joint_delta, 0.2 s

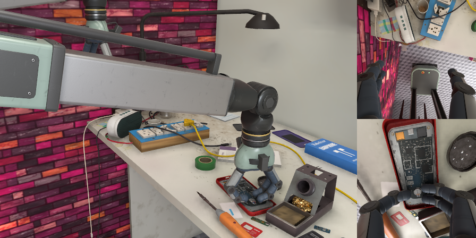R joints 13 77 276 0 -75 13, 720 -327 10, 3 -1 -100, 90 -44 3, 18, tips 0 -18 129, 12 17 130, -12 17 130. L joints 0 98 170 0 -98 90, 635 173 239, 0 0 -100, 0 -100 0, 126, tips 0 75 145, 12 -74 147, -12 -74 147. Torso joints 646. Camera 148 -692 440, 64 69 -34, 73 -68 1

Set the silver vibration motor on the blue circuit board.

R500507498500493500499t500501500i500500500m500500501
